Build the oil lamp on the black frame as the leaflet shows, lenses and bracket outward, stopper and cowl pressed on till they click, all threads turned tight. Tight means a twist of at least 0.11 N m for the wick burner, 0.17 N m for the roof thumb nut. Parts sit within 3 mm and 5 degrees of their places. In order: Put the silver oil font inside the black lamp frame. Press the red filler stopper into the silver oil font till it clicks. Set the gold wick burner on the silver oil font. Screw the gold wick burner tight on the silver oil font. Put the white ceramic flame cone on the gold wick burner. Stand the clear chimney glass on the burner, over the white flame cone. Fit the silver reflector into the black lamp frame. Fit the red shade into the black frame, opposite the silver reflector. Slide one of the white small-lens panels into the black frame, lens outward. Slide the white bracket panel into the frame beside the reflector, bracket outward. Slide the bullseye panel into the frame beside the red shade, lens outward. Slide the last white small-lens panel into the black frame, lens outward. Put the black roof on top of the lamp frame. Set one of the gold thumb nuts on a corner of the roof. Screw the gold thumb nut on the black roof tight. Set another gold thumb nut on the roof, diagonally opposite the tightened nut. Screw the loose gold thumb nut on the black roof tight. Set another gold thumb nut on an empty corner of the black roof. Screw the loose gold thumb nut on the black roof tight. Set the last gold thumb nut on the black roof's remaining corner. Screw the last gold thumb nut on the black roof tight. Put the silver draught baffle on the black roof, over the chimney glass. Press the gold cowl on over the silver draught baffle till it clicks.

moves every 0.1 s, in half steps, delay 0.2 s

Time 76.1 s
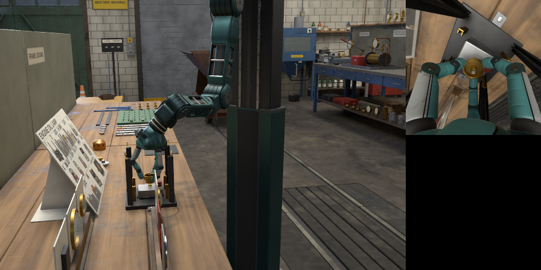C514 R453610562489599497598511516034t500475652i523513652m479512653e511554623

R500508500i488489494m513490493
Ri488489494m513490493
Rt500514495i486488493m515489493
Rt500515493i484487491m517488491
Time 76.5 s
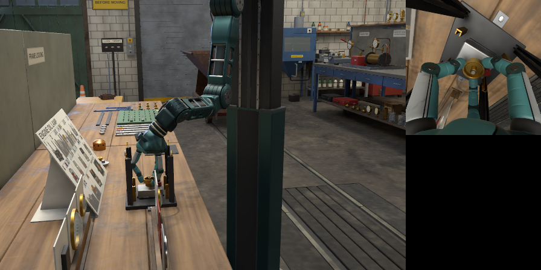C514 R454612562489599496598511516033t500475652i523513652m479512652e511554623

Rt500517493i482486490m519487490
R500502500500506500500i482486490m519487490
R500502500500512500500i482486491m519487490
R500502500500522500500i482486491m519487490
R501502498500534500500i482486491m519487490
R501502498500544500500i482486491m519487490
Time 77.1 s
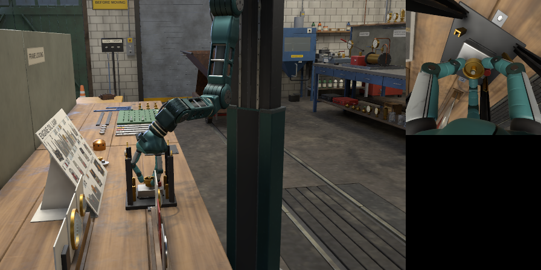C514 R454612562489599497599511510033t500475652i522513651m479512652e510553622

R498502499500544500500i482486491m519487490
R498502499502528501500i482486491m519487490
Ri482486491m519487490
R500502500500502500500i482486490m519487490
